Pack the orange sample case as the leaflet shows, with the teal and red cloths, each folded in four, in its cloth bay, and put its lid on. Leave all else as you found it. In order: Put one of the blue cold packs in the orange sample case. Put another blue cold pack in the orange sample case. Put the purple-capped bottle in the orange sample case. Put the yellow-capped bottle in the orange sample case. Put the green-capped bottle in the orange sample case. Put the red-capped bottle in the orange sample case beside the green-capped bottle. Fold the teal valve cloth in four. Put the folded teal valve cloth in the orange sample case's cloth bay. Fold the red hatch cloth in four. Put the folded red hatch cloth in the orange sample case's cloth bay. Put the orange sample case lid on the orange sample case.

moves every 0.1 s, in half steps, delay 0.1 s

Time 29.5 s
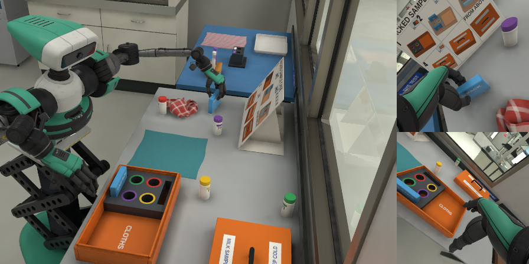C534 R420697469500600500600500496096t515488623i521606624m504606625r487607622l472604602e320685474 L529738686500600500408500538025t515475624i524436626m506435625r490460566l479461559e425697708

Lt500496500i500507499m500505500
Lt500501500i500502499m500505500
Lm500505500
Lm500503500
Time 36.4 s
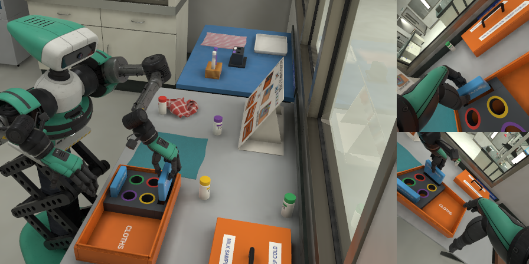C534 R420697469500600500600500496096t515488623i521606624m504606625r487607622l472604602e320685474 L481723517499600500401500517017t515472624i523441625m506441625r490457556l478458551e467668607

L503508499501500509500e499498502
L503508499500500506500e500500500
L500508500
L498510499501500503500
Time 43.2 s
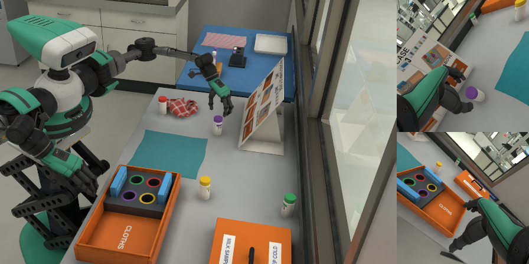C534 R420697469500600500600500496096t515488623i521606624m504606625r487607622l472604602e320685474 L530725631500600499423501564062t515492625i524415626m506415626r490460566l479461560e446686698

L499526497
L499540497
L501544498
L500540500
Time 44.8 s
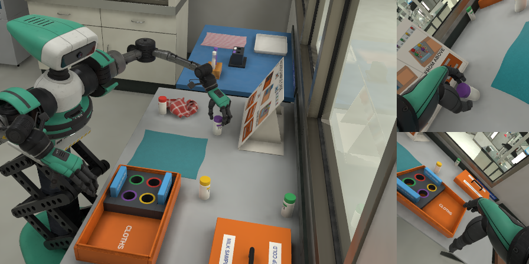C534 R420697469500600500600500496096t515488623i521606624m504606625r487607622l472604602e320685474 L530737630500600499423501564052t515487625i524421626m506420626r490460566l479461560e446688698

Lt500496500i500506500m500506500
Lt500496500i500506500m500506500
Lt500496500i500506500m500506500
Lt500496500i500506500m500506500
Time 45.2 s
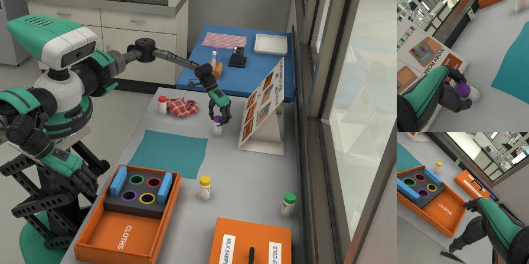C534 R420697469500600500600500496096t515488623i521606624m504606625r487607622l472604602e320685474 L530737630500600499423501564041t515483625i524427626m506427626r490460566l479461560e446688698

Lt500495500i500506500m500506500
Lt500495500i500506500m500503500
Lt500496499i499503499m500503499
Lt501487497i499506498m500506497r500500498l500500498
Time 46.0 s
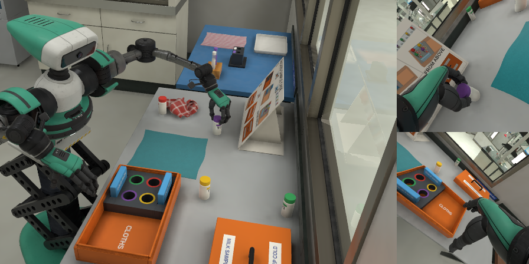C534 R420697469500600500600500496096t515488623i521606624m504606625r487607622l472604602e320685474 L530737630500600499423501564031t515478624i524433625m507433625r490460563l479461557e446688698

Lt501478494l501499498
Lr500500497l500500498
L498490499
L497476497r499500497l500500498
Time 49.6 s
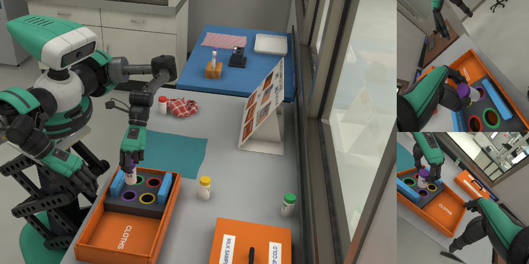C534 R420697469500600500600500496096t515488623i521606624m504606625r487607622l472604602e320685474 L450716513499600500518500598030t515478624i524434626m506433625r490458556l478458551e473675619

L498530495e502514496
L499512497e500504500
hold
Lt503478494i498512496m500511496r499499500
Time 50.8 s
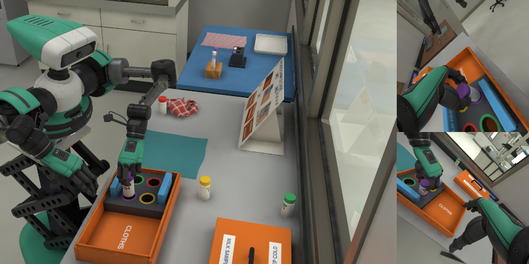C534 R420697469500600500600500496096t515488623i521606624m504606625r487607622l472604602e320684475 L450724511500600498518502598030t516478624i524434625m506433625r489457556l478458551e473678618

L501508498
L501510498
L501510498
L500510500
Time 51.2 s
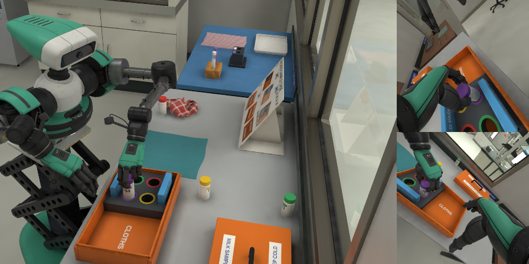C534 R420697469500600500600500496096t515488623i521606624m504606625r487607622l472604602e320684475 L450726510499600497518503598030t516478624i524434625m506433625r489457556l478458551e473679618

L500510500
L498510499
L498510499
L500508500
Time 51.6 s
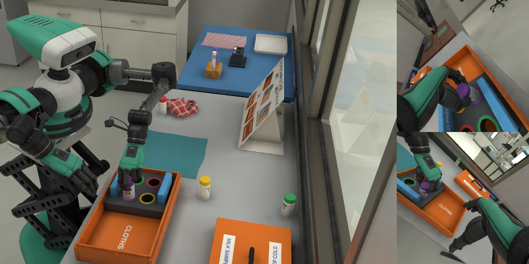C534 R420697469500600500600500496096t515488623i521606624m504606625r487607622l472604602e320684475 L450728510499600497518503598030t516478624i524434625m506433625r489457556l478458551e473681618

L500510500
L500510500
L500510500498500499500
L500510500
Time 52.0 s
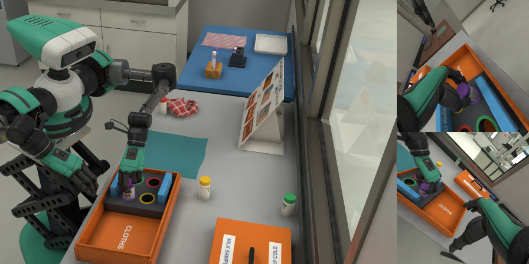C534 R420697469500600500600500496096t515488623i521606624m504606625r487607622l472604602e320684475 L450730510499600497518503598030t516478624i524434625m506433625r489457556l478458551e473681618

L500510500
L500510500
L500510500
L500510500
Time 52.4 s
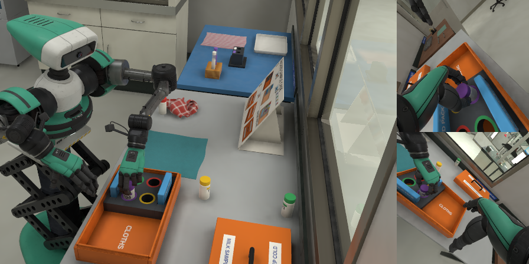C534 R420697469500600500600500496096t515488623i521606624m504606625r487607622l472604602e320684475 L450733510499600497518503598030t516478624i524434625m506433625r489457556l478458551e474683618

L500510500
L498510499t501478494
L497508501
L499508502
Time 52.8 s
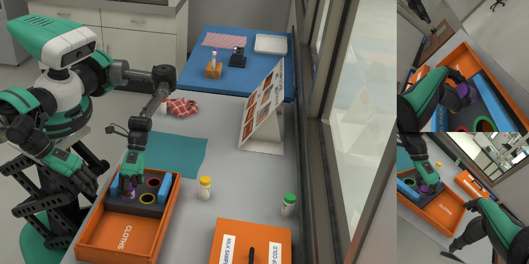C534 R420696469501600500600499496096t515488623i521606624m504606625r487607622l472604602e320684475 L450734510500600497518503598030t515478624i524434625m506433625r489457556l478458551e474684618

hold
L500500500
hold
hold
hold
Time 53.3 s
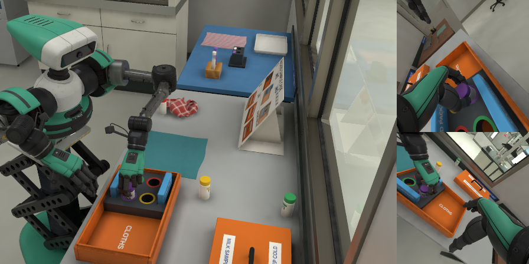C534 R420697469500600500600500496096t515488623i521606624m504606625r487607622l472604602e320684475 L450734510499600497518503598030t515479624i524434625m506433625r489457556l478458551e474684618

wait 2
Lt501485497i498508498m500507498
Lt500497500i500502500m500502500
Lt500501500i500499500m500499500
Lt500501500i500499500m500499500
Lt500501500i500498500m500498500
Lt500502500i500498500m500498500
Lt500506500i500491500m500491500r500501502l500501501
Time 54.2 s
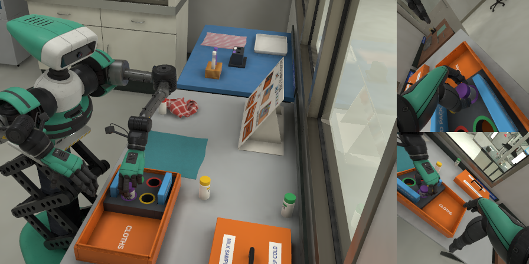C534 R420697469500600500600500496096t515488623i521606624m504606625r487607622l472604602e320684475 L450734510499600497518503598035t515481624i524432626m506431626r489457556l478458551e474684618

Lr500500504l500501503
Lt500502500r500501504
Lt500499500r501503504l501501506
L504496500r501502504
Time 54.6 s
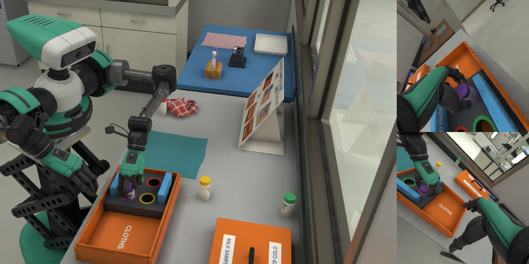C534 R420697469500600500600500496096t515488623i521606624m504606625r487607622l472604602e320684475 L450734510499600497518503598048t515485624i524423626m506422626r490459561l478460555e474684618

L513488499r500502504l500500503
L529478499t500499500r500500502l500500502
L552468500500496500500r500500502
L570462504502492501500t500503500i499496500m500497499
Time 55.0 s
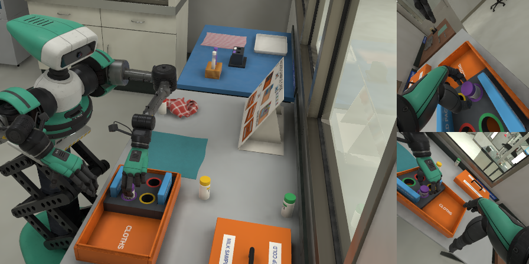C534 R420697469500600500600500496096t515488623i521606624m504606625r487607622l472604602e320684475 L456730510499600497517503599047t515484624i524423626m506422626r490460564l478460559e474683619

L587466511503484499500t500508500i499492500m500492499r500500502l501501501
L594476518501476498500m500493500e504484521
L599484522500470500500e504486526
L600490525502466501500e503488519
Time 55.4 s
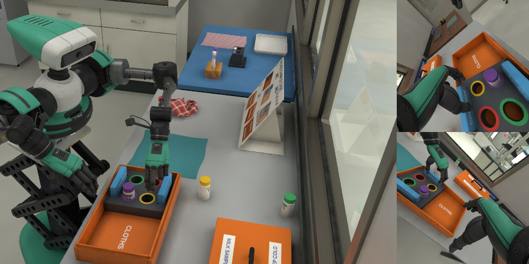C534 R420697469501600500600500496096t515488623i521606624m504606625r487607622l472604602e320684475 L476725513500600498501502600062t515491624i523415626m506415625r490460566l479461560e475681622

L600492525502466501500
L599492527503466499500
L599494527503468499500
L597496528503472499500
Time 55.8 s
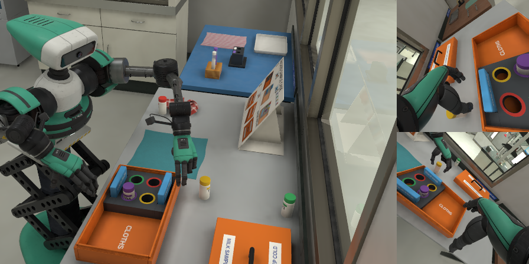C534 R420697469500600500600500496096t515488623i521606624m504606625r487607622l472604602e320684475 L497723519500600500476500597062t515492624i523415626m506415626r490460566l479461560e475680625

L590504527501480498500
L580510527501488498500
L558512522500494500500e500504500
L533506514
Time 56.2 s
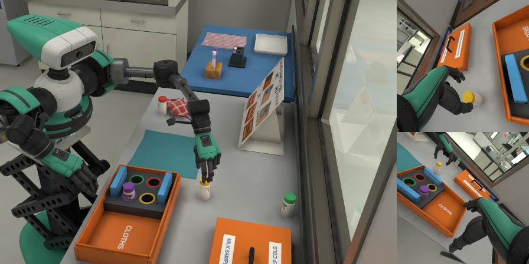C534 R420697469500600500600500496096t515488623i521606624m504606625r487607622l472604602e320684475 L514725524499600500466499594062t515492624i523415626m506415626r490460566l479461560e475681625

L515502506
hold
hold
hold
hold
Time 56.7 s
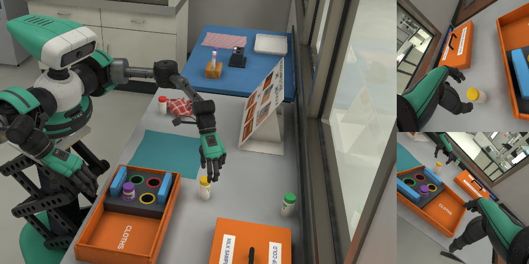C534 R420697469500600500600500496096t515488623i521606624m504606625r487607622l472604602e320684475 L516726525500600500466500594062t515492624i523415626m506415626r490460566l479461560e475681625

L497504503
L492512503
L491526505
L493534506
L497538503
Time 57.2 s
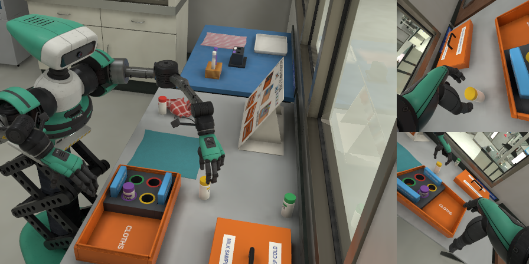C534 R420697469500600500600500496096t515488623i521606624m504606625r487607622l472604602e320684475 L515728525500600500466500594062t515492624i523415626m506415626r490460566l479461560e475682626

L498536499
L498528499
L499518502
L499508502
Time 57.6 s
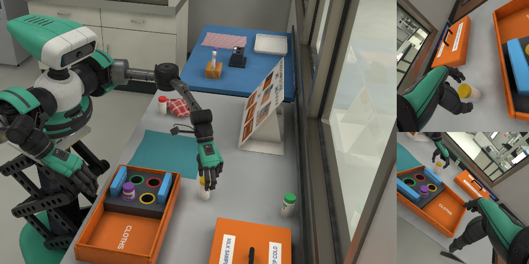C534 R420697469500600500600500496096t515488623i521606624m504606625r487607622l472604602e320684475 L514736526500600500466500594062t515492624i523415626m506415626r490460566l479461560e476686627

hold
L500500500
hold
Lt500496500i500502500m500503500
Lt500494500i500504500m500505500
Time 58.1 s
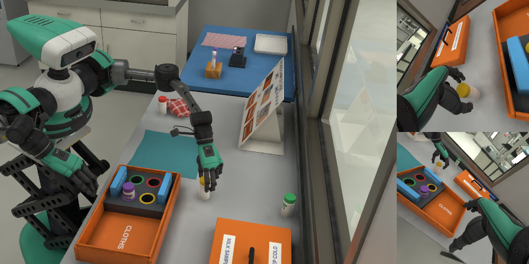C534 R420697469500600500600500496096t515488623i521606624m504606625r487607622l472604602e320684475 L514737526500600500466500594062t515492624i523415626m506415626r490460566l479461560e476686627

Lt500494500i500504500m500505500
Lt500495500i500505500m500505500
Lt500496500i500505500m500505500
Lt500496500i500505500m500505500
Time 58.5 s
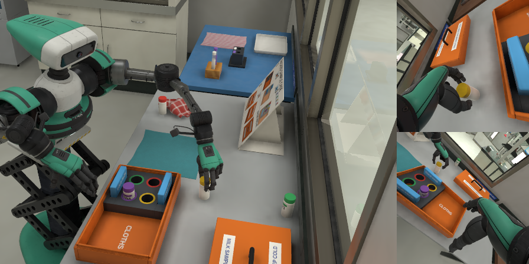C534 R420697469500600500600500496096t515488623i521606624m504606625r487607622l472604602e320684475 L514737526500600500466500594048t515484624i523422626m506422626r490460566l479461560e476686627

Lt500496500i500505500m500506500
Lt500496500i500505500m500506500
Lt500496500i500506500m500506500
Lt500496500i500506500m500506500
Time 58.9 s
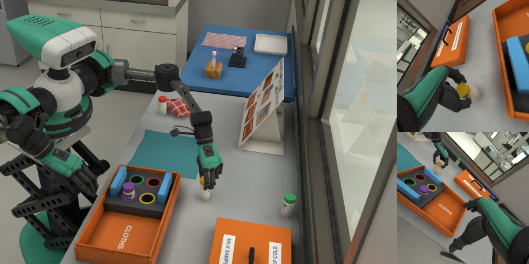C534 R420697469500600500600500496096t515488623i521606624m504606625r487607622l472604602e320684475 L514737526500600500466500594037t515480624i523428626m506429626r490460566l479461560e476686627

Lt500496500i500506500m500506500
Lt500501500i500506500m500500499
Lt500496499i500502499m500503498
Lt501486497i500505498m500506497r500499498l500500498
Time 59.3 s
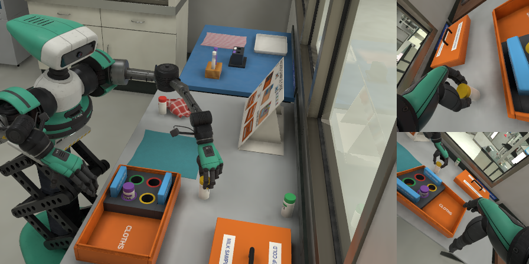C534 R420697469500600500600500496096t515488623i521606624m504606625r487607622l472604602e320684475 L514737526500600500466500594033t515480624i524433626m506432625r490460566l479461560e476686627

Lt502478495i499507497m500510497r500500497
Lt501483497i499507499m500508498r500500497l501500497
Lt501485497r500500497
Lr500500497l501499497
Li499508498r500500497
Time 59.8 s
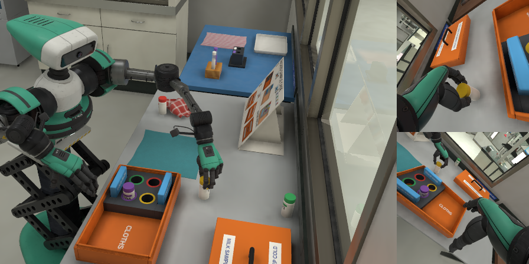C534 R420697469500600500600500496096t515488623i521606624m504606625r487607622l472604602e320684475 L514737526500600500466500594031t515478624i524432626m506432625r490460562l479461557e476686627

hold
Lt501484496m499509497r500500497l500500498
L500496500
L496482498
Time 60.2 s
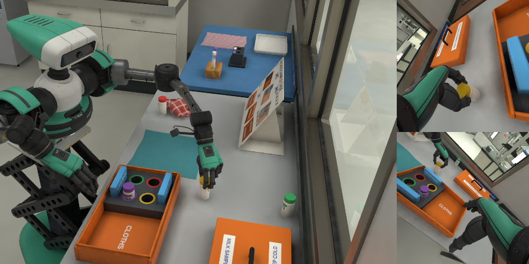C534 R420697469500600500600500496096t515488623i521606624m504606625r487607622l472604602e320684475 L514737526500600500466500594031t515478624i524433626m506432625r491460559l479460554e476686627

L493464497r499499498l500499498
L488436497e499464497
L484410496t501483496
L479398493t501480495i499509497m500510496r500498499l500499499
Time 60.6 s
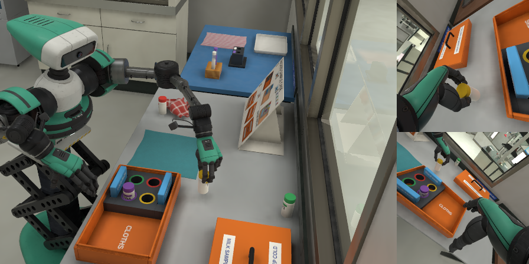C534 R420697469500600500600500496096t515488623i521606624m504606625r487607622l472604602e320684475 L513724525500600500466500594031t515478624i524433626m506432625r490459557l479459552e475680627

L472404490500504500500t502479495i499510497m500511496
L455426483500514500500
L436450477500522500500r500499499
L416476469502530501500e494488482
